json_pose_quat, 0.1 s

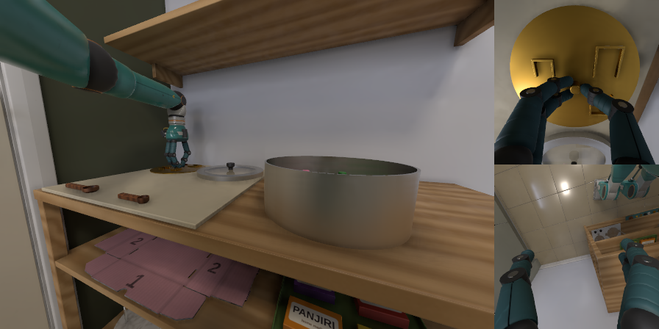R 247 -363 221, 0 1 -100, 0 100 1, 126, tips 0 -75 146, 12 74 147, -12 74 147. L 547 633 28, 0 1 -100, 99 17 1, 10, tips 0 14 146, 12 -13 147, -12 -12 147. Base. Head 34 9. Camera 169 52 121, 82 56 -15, 57 -83 0
{"right": {"position": [0.247, -0.363, 0.221], "rotation": [0.001, 0.001, 1.000, 0.003], "gripper": 0.126, "thumb": [0.000, -0.075, 0.146], "index": [0.012, 0.074, 0.147], "middle": [-0.012, 0.074, 0.147]}, "left": {"position": [0.547, 0.633, 0.028], "rotation": [0.001, -0.644, -0.765, -0.004], "gripper": 0.010, "thumb": [0.000, 0.014, 0.146], "index": [0.012, -0.013, 0.147], "middle": [-0.012, -0.012, 0.147]}, "base": [0.000, 0.000, 0.000], "head": [0.601, 0.150]}

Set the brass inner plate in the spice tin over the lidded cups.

{"left": {"gripper": 0.005, "thumb": [0.000, 0.015, 0.146], "index": [0.012, -0.010, 0.147], "middle": [-0.012, -0.008, 0.147]}}
